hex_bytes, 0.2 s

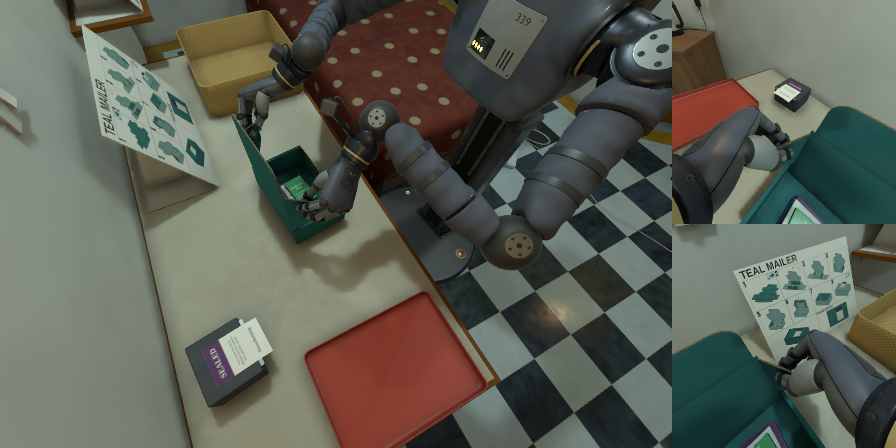R -189 534 537, -21 74 -64, -93 5 36, 0, tips 14 39 124, 19 52 126, 5 52 125, -13 52 121, -28 49 110. L -52 534 334, -67 74 5, 1 -6 100, 0, tips 15 -40 124, 20 -52 126, 4 -52 126, -12 -51 122, -27 -49 109. Camera 1513, 3 88 48, 100 -3 0

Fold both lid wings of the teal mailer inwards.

7FA76F8056D382498FFFE81180B7FF80080080080080080080380F80A8008008007ED89381D92C81D67BFEA800800800800800800800800800800800800800800800
